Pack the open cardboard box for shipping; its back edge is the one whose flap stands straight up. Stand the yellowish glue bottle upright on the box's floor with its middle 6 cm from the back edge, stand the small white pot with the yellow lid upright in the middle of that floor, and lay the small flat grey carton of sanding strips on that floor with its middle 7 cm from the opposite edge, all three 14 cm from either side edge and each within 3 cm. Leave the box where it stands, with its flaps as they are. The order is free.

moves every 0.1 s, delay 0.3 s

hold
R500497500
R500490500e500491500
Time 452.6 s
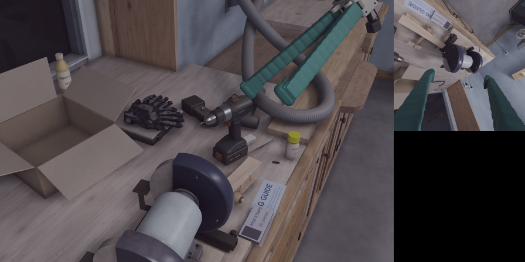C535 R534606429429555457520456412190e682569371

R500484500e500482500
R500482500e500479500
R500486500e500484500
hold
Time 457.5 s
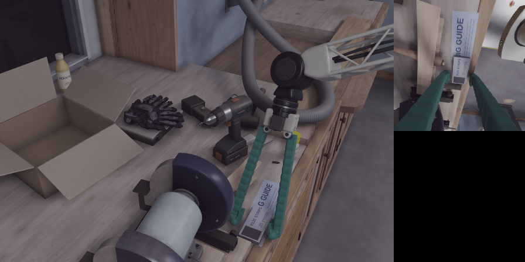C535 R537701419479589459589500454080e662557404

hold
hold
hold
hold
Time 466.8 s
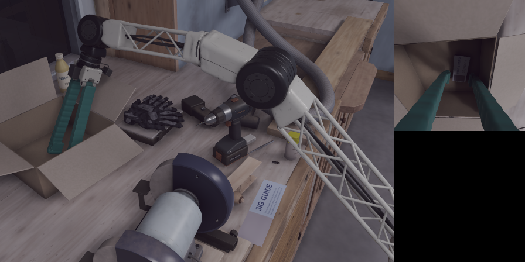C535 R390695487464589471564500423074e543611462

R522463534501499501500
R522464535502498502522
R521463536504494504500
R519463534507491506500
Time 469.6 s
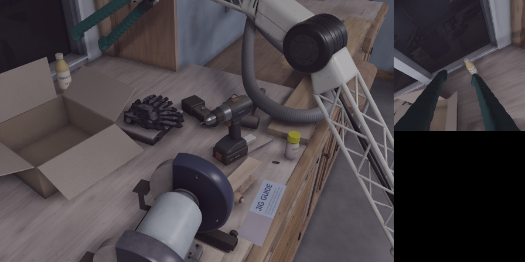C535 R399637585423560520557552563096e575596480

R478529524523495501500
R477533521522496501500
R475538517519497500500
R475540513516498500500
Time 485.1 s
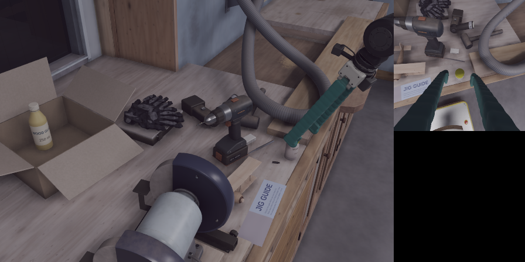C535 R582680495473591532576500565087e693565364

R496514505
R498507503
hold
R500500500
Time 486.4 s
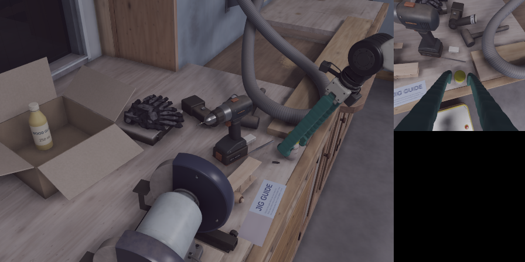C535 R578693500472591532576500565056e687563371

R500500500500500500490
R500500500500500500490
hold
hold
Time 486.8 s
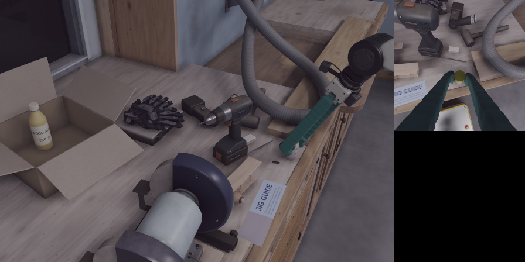C535 R578693500472591532576500565041e687563371

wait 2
R499490499
R498480498
R495469496
R491462494
R486455490
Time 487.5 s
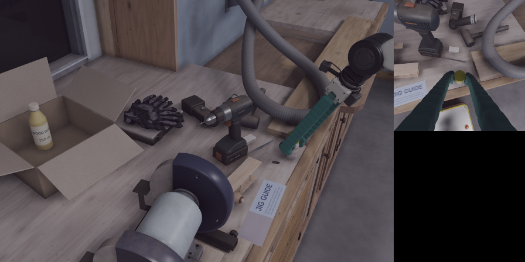C535 R578692500472590532576500565040e688563371

R480453487500498501500
R476454485
R473455484499497501500
R470457483499496501500
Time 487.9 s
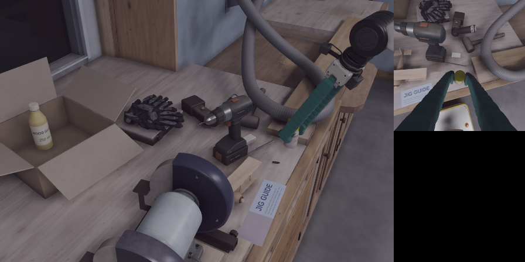C535 R574676497473591533576499564040e692564371

R468459483498496502500
R466461483498496502500
R464463483499495501500
R461465485499495501500
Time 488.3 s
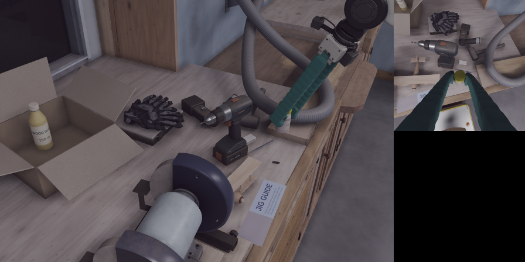C535 R563656490473590533574498567040e695563378

R457467486499495502500
R454471489498494502500
R452475492499494502500
R449481496499495501500
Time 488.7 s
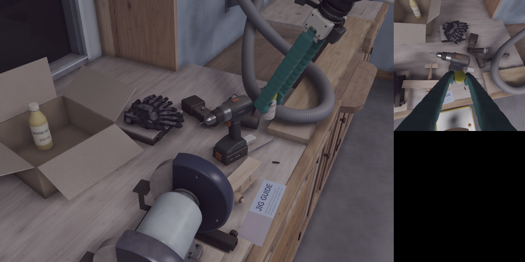C535 R548640483471590531571498571040e690561388

R447484498500495501500
R445490501500495502500
R446492503500495502500
R446496505500495502500
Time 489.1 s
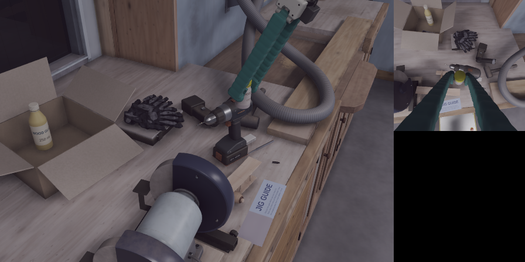C535 R528629480469591528566499575040e676558398

R445498505500495502500
R445501505500495502500
R446503506500495502500
R446506507500495502500
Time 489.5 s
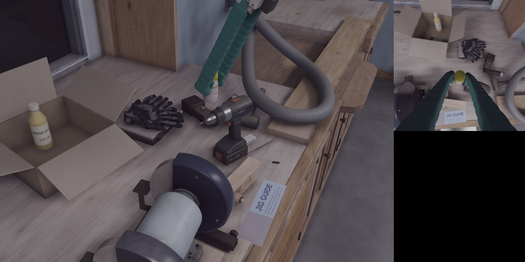C535 R505626481468591526561499580040e656557407

R447508507500495502500
R447511507500495502500
R447513507501495502500
R448515508501495502500
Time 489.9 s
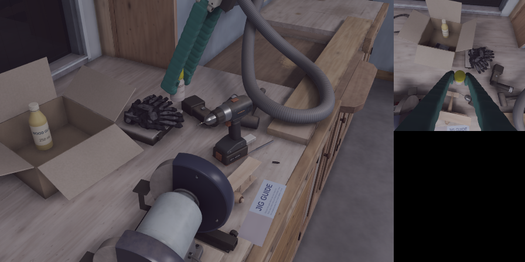C535 R482627484466591523555499584040e635559415

R449516508500495502500
R449517508500495502500
R449519508500496502500
R449520508501496502500
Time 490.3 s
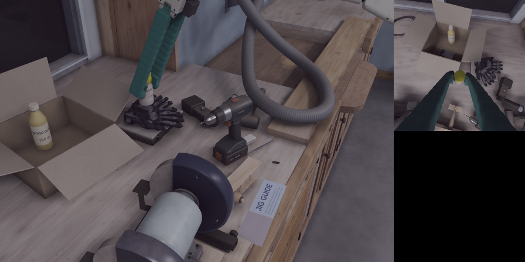C535 R459632487465591521549499587040e615563422

R450520508501495502500
R451521508500495502500
R451522508500496502500
R451523508500496502500
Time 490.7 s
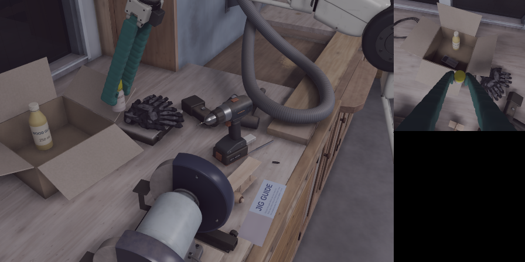C535 R437640491463591518543500590040e595570429

R451524508501496502500
R452525508501496502500
R453525507500497502500
R455525507500498502500
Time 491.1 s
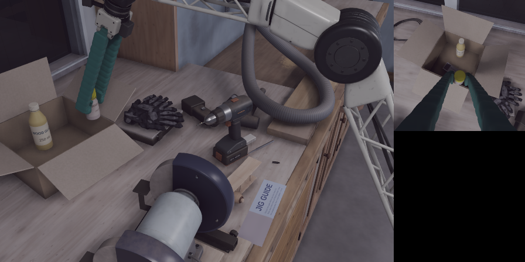C535 R416650494462591515537500593040e575580436

R458526507
R464525506
R470523505500499502500
R478521503
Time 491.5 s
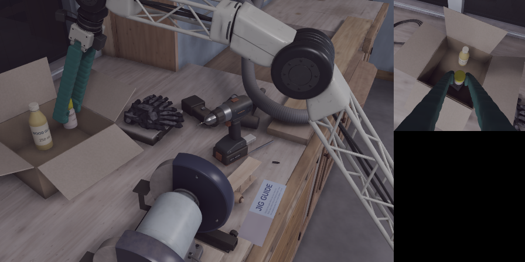C535 R396661498461591514533500594040e556594442

R485519502
R492511501
hold
hold
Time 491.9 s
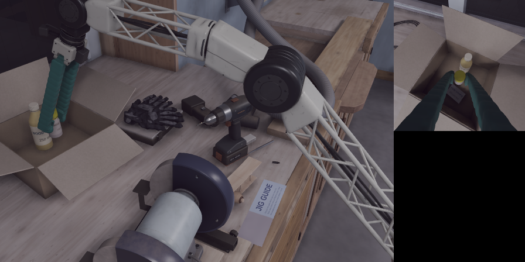C535 R383671500460591513532500595040e544604445

hold
R500510500
R500520500
R500527500
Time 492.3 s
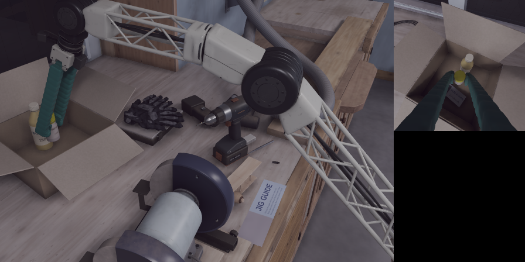C535 R381674501459590513532501595040e543605445

R501526500
R500525500
R500521500
R501515500
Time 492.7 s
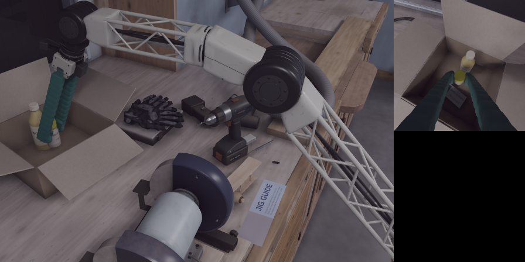C535 R381683501459590513532501595040e545603445

R501510500
R501505500
hold
R500501500
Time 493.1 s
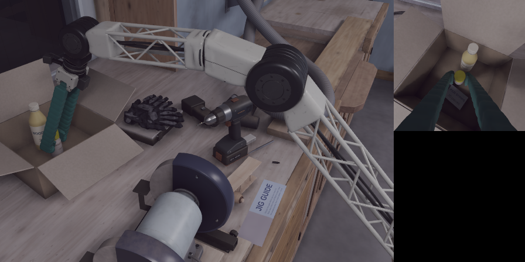C535 R381691501459590513532501595040e545603445

R500501500500500499500
hold
hold
R500501500500500500530
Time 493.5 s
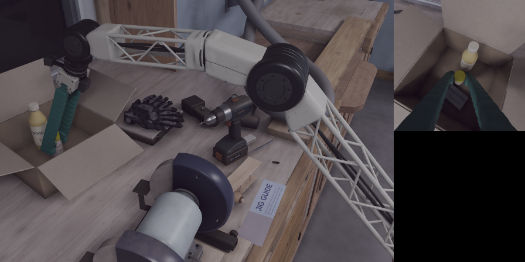C535 R381692501459590513532500595040e546602445

R500500499
hold
hold
hold
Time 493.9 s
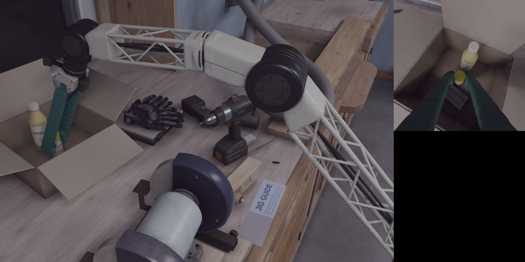C535 R381692501460591514532500595040e545603445

hold
hold
hold
R504489499
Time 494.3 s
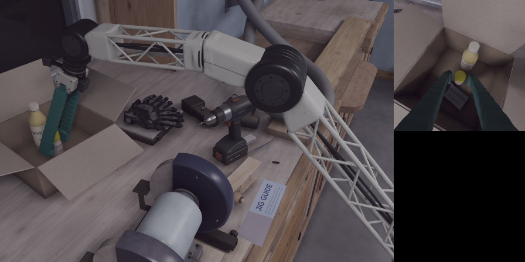C535 R381692500460591514532500595065e545603444

R508477497
R512464496
R514459495
R517454495
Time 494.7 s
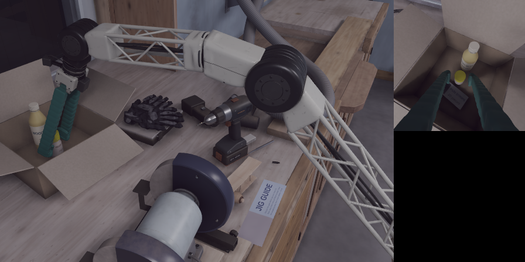C535 R382691500460591513532500595070e545603444

R517451494
R517452495
R516455495
R513462496
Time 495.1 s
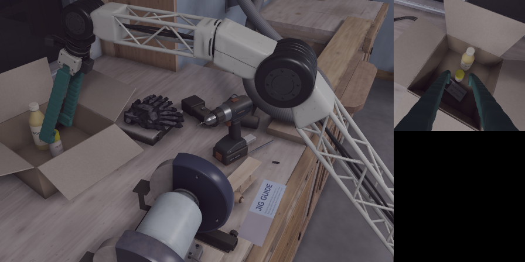C535 R387674498460590514532500595070e550598443

R511466496
R510472497
R509477497
R505487498
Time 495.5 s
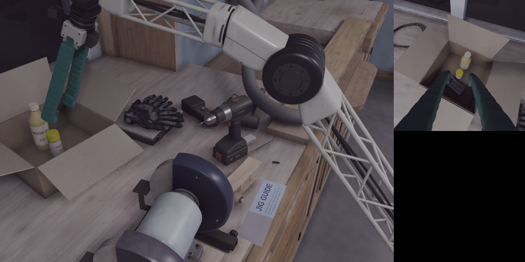C535 R394655496460590514532500595070e554595442

hold
hold
hold
hold
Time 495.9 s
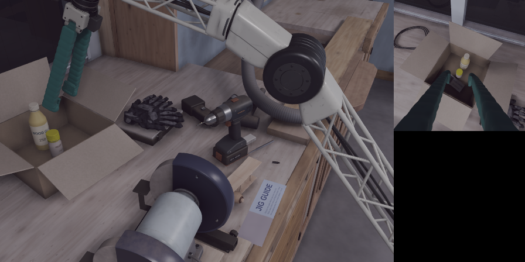C535 R398645495460591514532500595070e554595441

hold
hold
hold
hold
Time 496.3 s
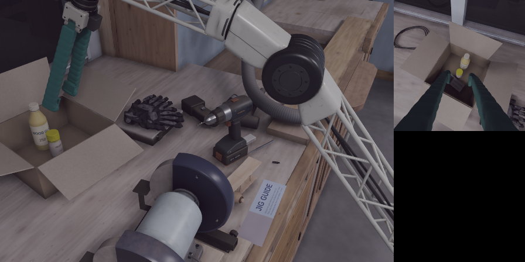C535 R397645495460591514532500595070e553595442

hold
hold
hold
hold
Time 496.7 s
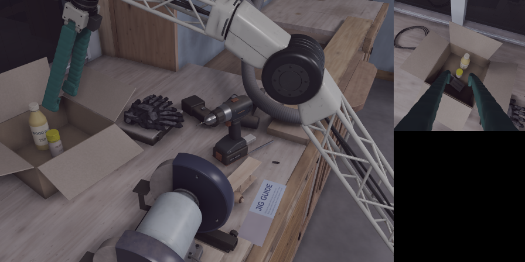C535 R397645495460591514532500595070e553596442

done
